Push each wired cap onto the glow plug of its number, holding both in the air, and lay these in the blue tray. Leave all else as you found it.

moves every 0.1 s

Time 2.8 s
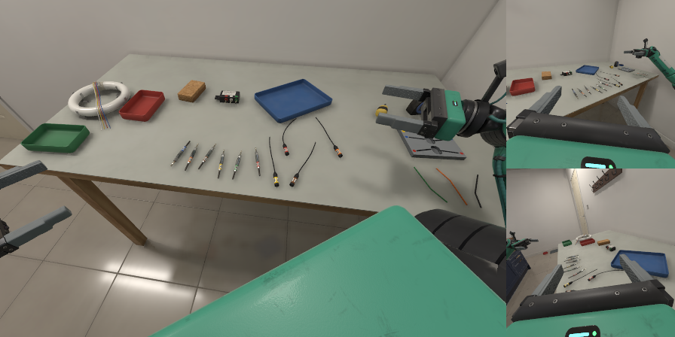C550 R565565347411508545545501589110e630615250 L411575299570507571570510429110e368622182

R500499499 L500499499
R500498499 L500498499
R500493499e500494500 L500494499e500495500
R500488499e500488500 L500488499e501489500
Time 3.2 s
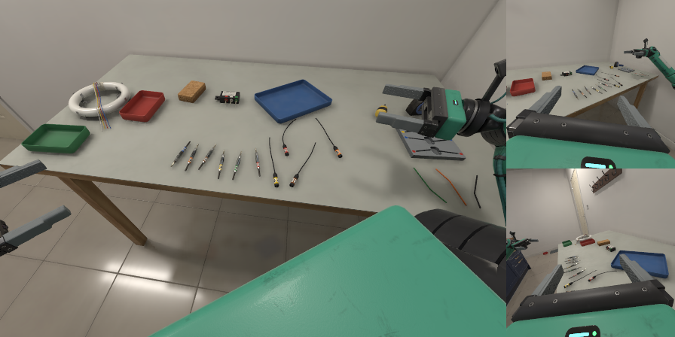C550 R565564347411508545545501589110e630616250 L411574299570507571570510429110e367622182

R500482499e499482499 L500482499e501482500
R501478499e500479500 L501478499e500478500
R501473499e501476502 L501473499e498475501
R500471499e503475503 L500471499e497475502
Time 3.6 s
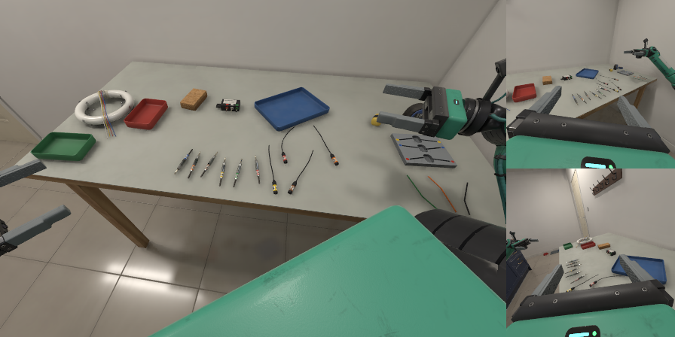C550 R565564347411508545545501589110e630616250 L411574299570507571570510429110e367623183

R500473499e502476502 L500473499e498476501
R500477499e500478500 L500477499e500478500
R500477499e500478500 L500477499e500478500
R500477499e500478500 L500478499e500479500
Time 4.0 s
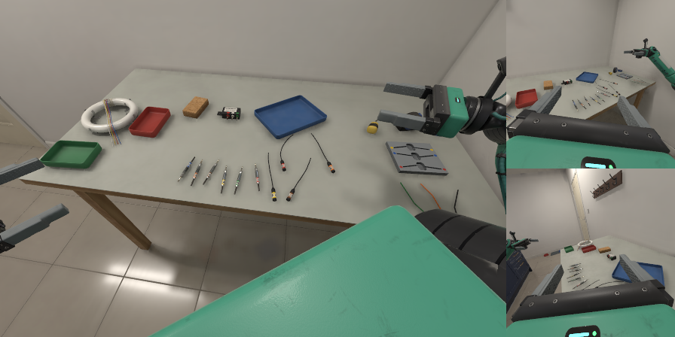C550 R565563347411508545545501589110e631616251 L411573299570507571570510429110e366622183

R500478498e500479500 L500479499e501479499
R500479498e500479500 L500479499e501479500
R500478499e500479500 L500477499e500479500
R500477499e500478501 L500477499e500478500
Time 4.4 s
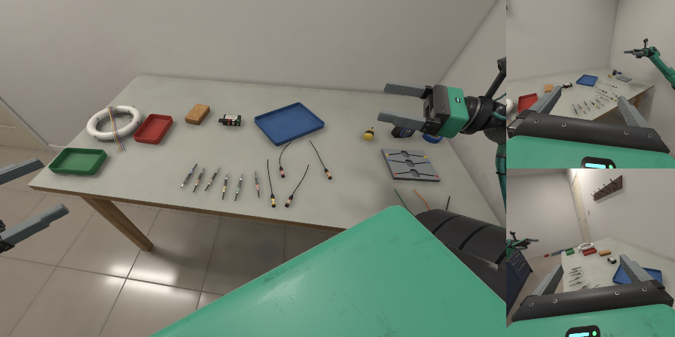C550 R565563347411508545545501589110e631616250 L411573299570507571570510429110e366622183

R500477499e500478500 L500477499e500478500
R500478499e500478499 L500478498e501479499
R500478499e500478500 L501478498e501479500
R500477499e500479500 L501478499e500478500
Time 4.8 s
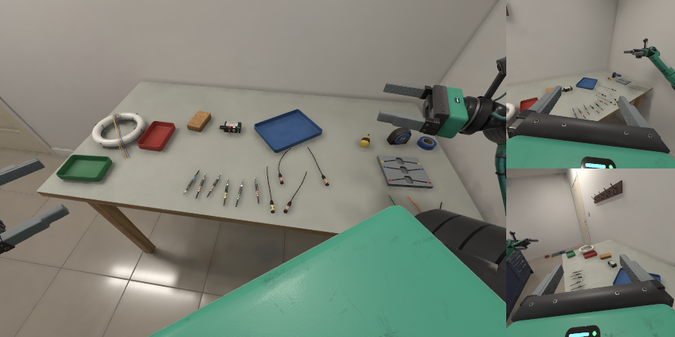C550 R565563347411508545545501589110e631616250 L411573299570507571570510429110e367622183

R500477499e500478500 L500477499e500478500
R500478499e500478499 L500478499e500478500
R501481498e499480498 L500480499e502480499
R501484498e497482497 L500485499e503482498
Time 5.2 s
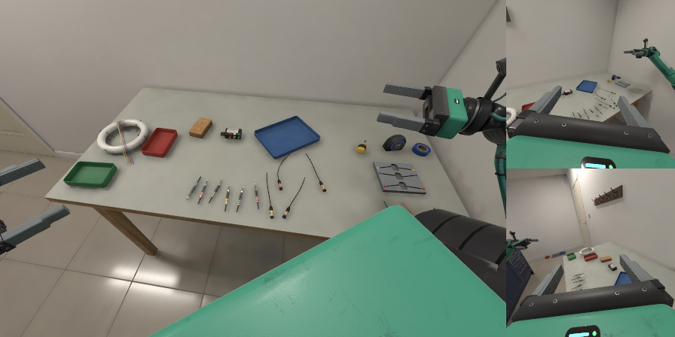C550 R565564347411508545545501589110e631616250 L411574299570507571570510429110e367622183

R500491499e498489498 L500491499e503489498
R500496499
hold
hold
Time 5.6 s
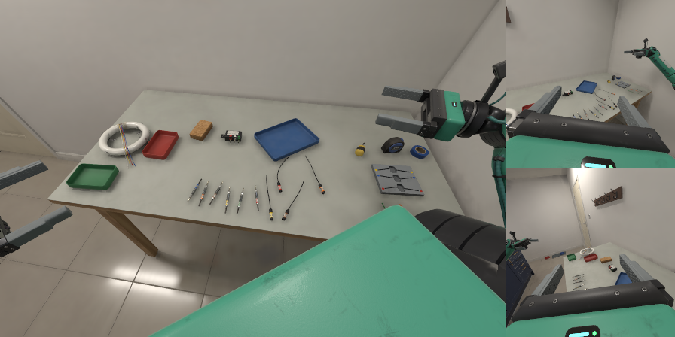C550 R565565347411508545545501589110e630616249 L411575299570507571570510429110e368622182

hold
hold
R497496501501500503460 L500499498515501515500
R493493505501501507460 L500499498531503530500
R489490509501502511460 L500499499538504537500
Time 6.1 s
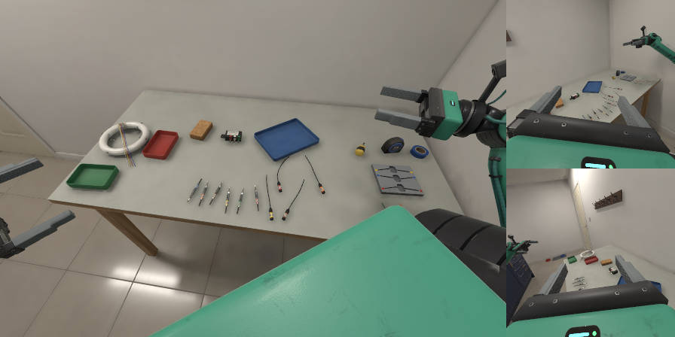C550 R563564348411503546546503589083e629617251 L411575299570507571564539433110e370625184

R486487511501502514460 L500499500538504538500
R485485512501502516464 L500499499538504538500
R485485512501503516500 L500499498538504538500
R485486512501503516500 L500499498538504537500
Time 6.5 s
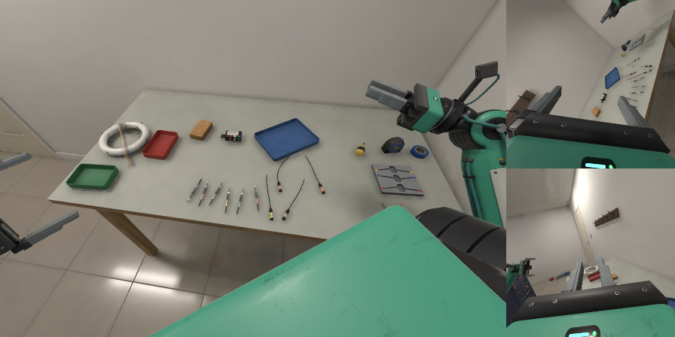C550 R557558353414484548547512587028e625622255 L411575299570507571522592468110e376631189

R485487512501503516500 L500499499538504537500
R484489514500504516500 L500499499538503538500e514513514
R484491515499504516500 L500499499537503537500
R484494516498505516500 L500499499538504537500
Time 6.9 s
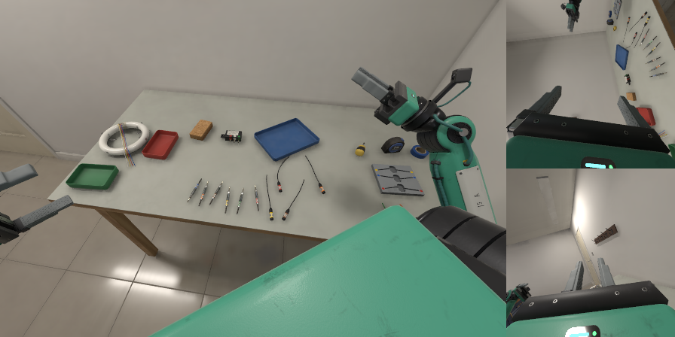C550 R550554360422465552547523585028e619628261 L411575299570507571469593521110e381636194

R483497516496505515500 L500499499538504538500
R482502517494506514500 L500500498538504538500
R482505518492506513500 L500499498538504538500
R483509518490507511500 L500499499538504538500
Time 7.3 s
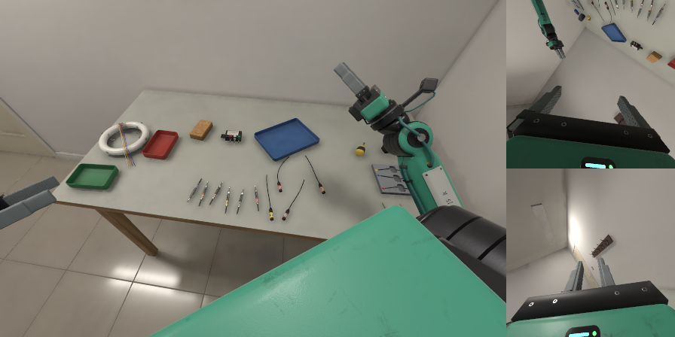C550 R543554367435455561548539579028e620627266 L411575299570507571433541562110e385639198

R483513517489507510500 L500499499538503538500
R483517515488507508500 L501499499538503537500e511507511
R483521515486506507500 L501499499538504537500
R481524514485506505500 L500499499538504538500
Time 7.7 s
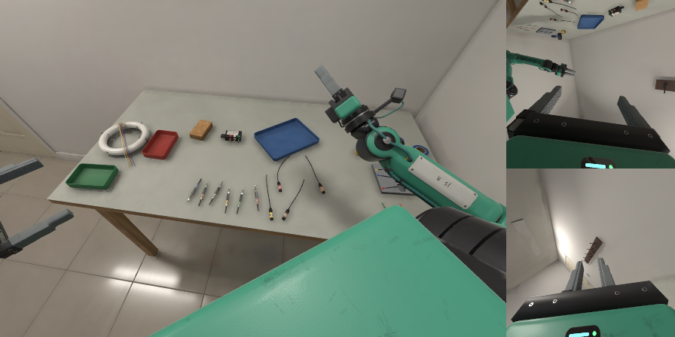C550 R535561374447459574548557566028e636603278 L411574299570507571435466568110e389642202

R480526512485507503500 L499500499538503538500
R480529507484506501500 L499500498538503537500e510504509
R481531503484505499500 L500499498538504538500
R482533499484504496500 L500499498538504538500
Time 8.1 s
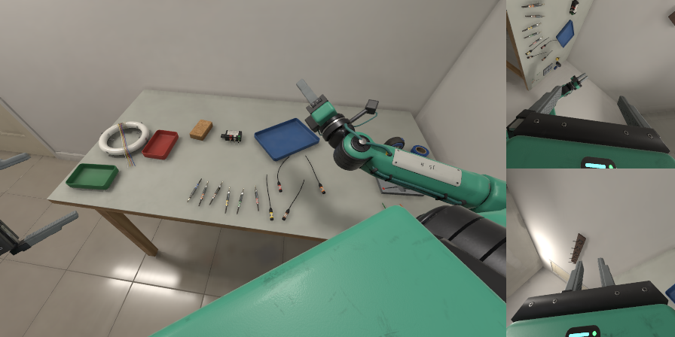C550 R527573378454476586551571548028e637592294 L411575299570507571474410535110e393643205

R482534496485503493500 L500499499538504538500
R481535493485501492500 L500499499538503538500e508503508
R481535491485501492500 L500500499536503536460
R483535490485501492500 L504503501522503524460
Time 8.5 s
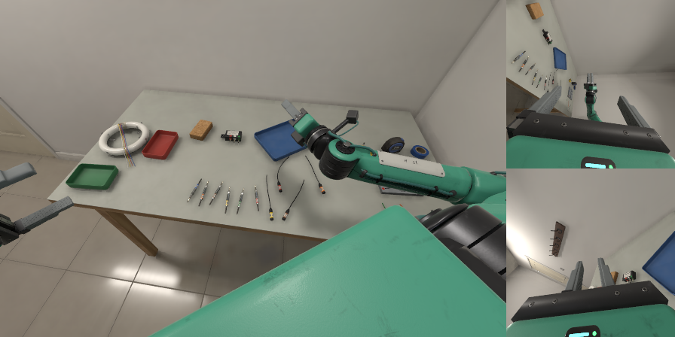C550 R519588376456499590560574530028e633592302 L411575299570507571527405483105e395645208

R484534489485500492500 L508509504507501513460
R485532487486500491500 L516517509499500510460
R487531486487500490500 L523525513496500512460e502501503
R490530485487499490500 L528531517495500515500
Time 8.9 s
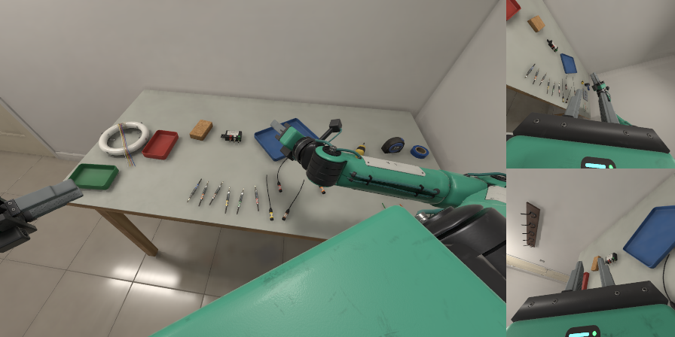C550 R513602371458522588570570515028e627599306 L417582303569518570544413479024e396645209

R492530483487499490500 L531534520495500517500
R493529481488499489500 L532535520495500518500
R494527481489498488500 L531535520495499517500e502500514
R496526480489498487500 L530535520495499517500e504500517
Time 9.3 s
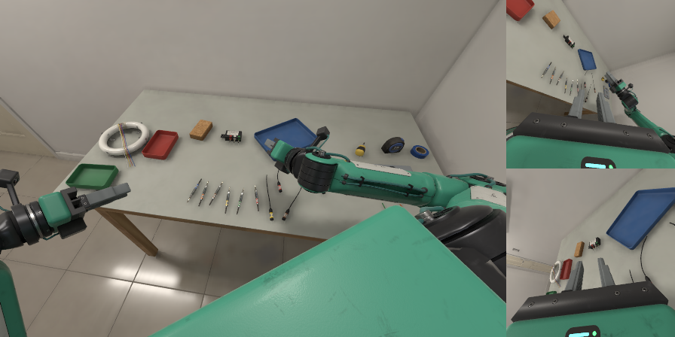C550 R510615364462543582580560505028e622603309 L431597312562539568564425485024e396644212

R498525479489498487500 L530535520494500517500e505499520
R499524477489497488500 L531535520494500518500e506498523
R500522477490497488500 L530534520495499518500e508499524
R501522476490497487500 L531535520495499518500e510499526
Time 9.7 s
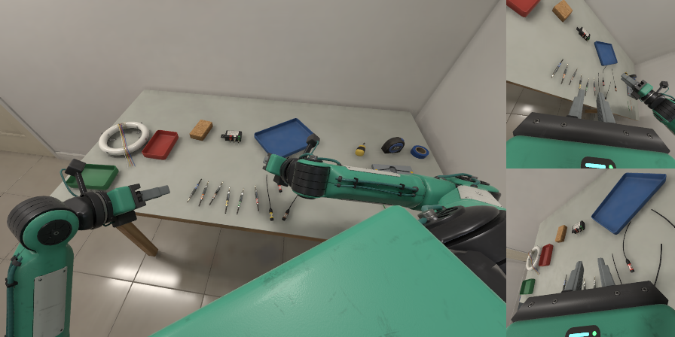C550 R509625356469561573589545500028e618606311 L443612321549559564581443491024e398644221

R502521476491496486500 L530534519495500517500e513498528
R503520476491496486500 L529534519494500517500e514498529
R503520476491496487500 L529533519495500517500e516496530
R503520476491496487500 L530533520495500518500e518496531
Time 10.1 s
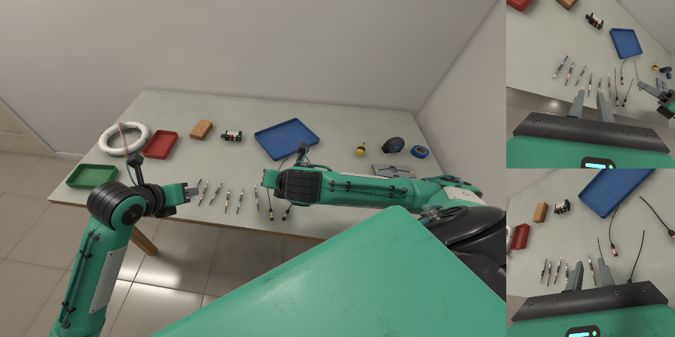C550 R510634346479575563596527501028e613610313 L456626329532574559593464495024e404643232

R503520476491497487500 L530533520495500518500e520495531
R503519476491497487500 L530533520495499517500
R502520476491496487500 L529533519495499517500
R502522479492497488500 L524532516495500514500
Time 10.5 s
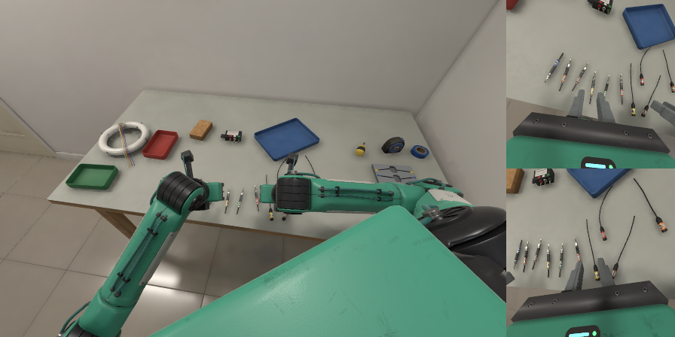C550 R512643336491585552600508504028e607615314 L468640338511584553599489497024e412641245

R502524483493498491500 L519530512496500511500
R501520489496499495500 L511524506498500506500e512500505
R501513495 L504516501e506503498
R500506498 L500508498
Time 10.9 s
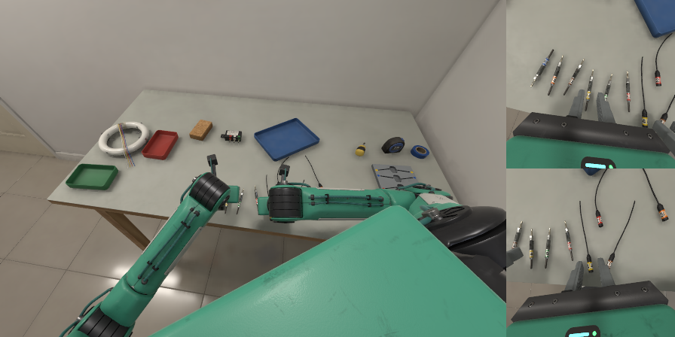C550 R512651332497589546600500506028e605618313 L473651342502587550600500497024e417641249

hold
hold
hold
L500499499
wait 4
R499498498 L500498498
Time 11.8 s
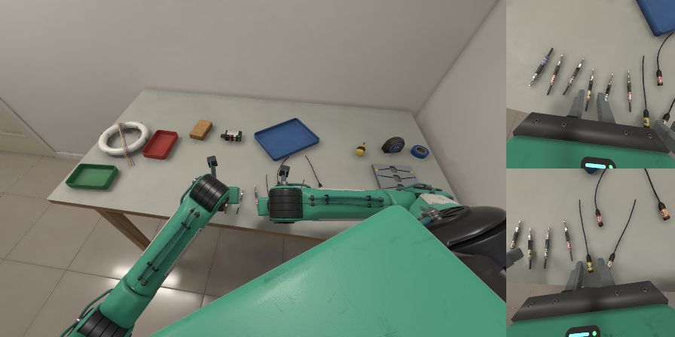C550 R512652332497589546600500506028e605618313 L473652342502587550600499497024e417641248

hold
hold
L499499499500500501500
hold
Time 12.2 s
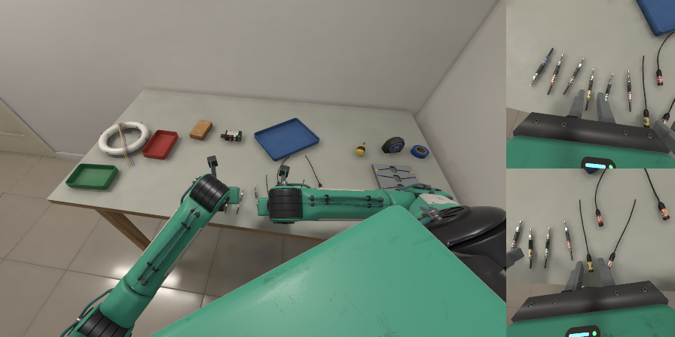C550 R512652332497589546600500506028e605618313 L473651342501587550600500497024e417641249

R499500499
R499503500 L500503499
R498508500 L499509500
R497515502 L499516502
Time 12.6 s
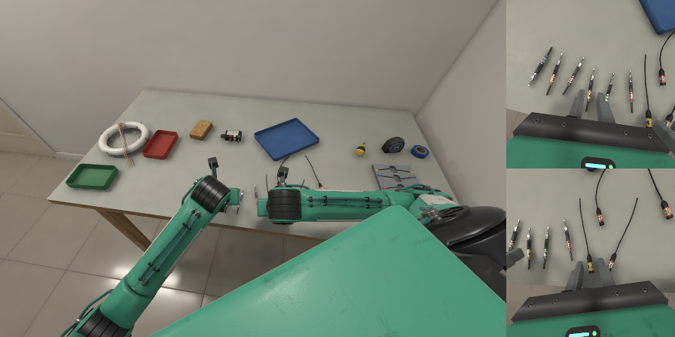C550 R512653332497589546600500506028e605619313 L473653342501587550600500497024e417641248

R496519503500499500500 L499521503500501500500
R496518503 L500519502
R498514500 L499515500
R499510499 L500510499
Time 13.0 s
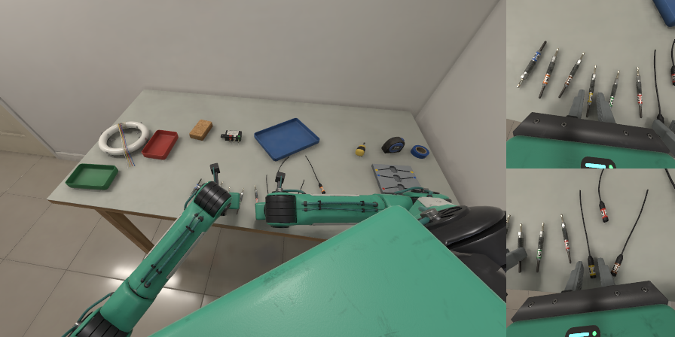C550 R511661333497589546600500507028e605620311 L473662343502587549600501496024e416642246

R499507499 L499507499e502503495
R499504499 L499504499
hold
hold
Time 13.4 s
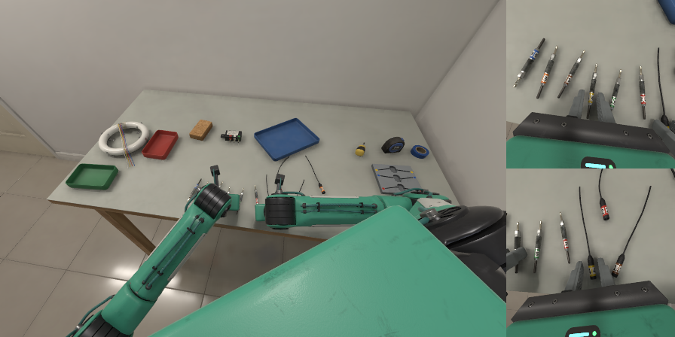C550 R510663333497589546600500507028e605620311 L473663343502587550600500496024e417642245

R500499499500500500472 L500499499500500500476
hold
hold
hold
R500498499
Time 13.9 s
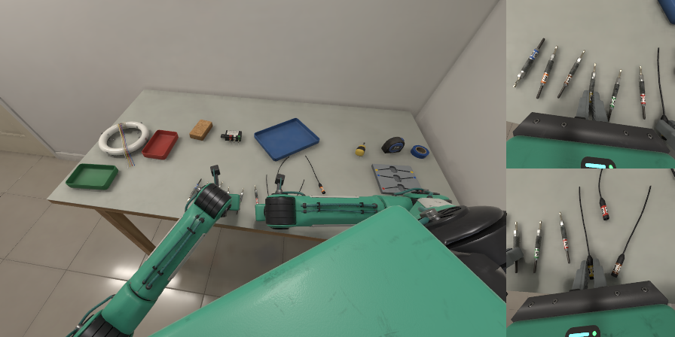C550 R511663333497589546600500507011e605620311 L473663343502587550600500496007e417642245

R500494499 L500495499
R499487499 L500490499
R499475499 L501480499501500499500
R499465499 L502473499500501497500
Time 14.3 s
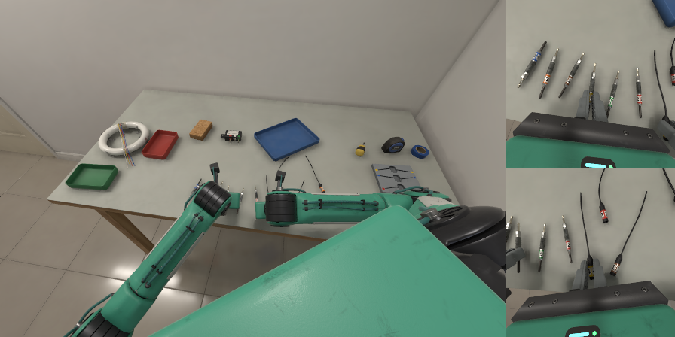C550 R510658333497589546600501507011e605619312 L473660343502587550600500496007e417642246

R500459499 L507469501499503494500
R500457502500501501500e492496512 L513468503498504490500e507495511
R499461512501503505500 L517472504498505487500e511497509
R499468523502505509500 L517478504498505486500
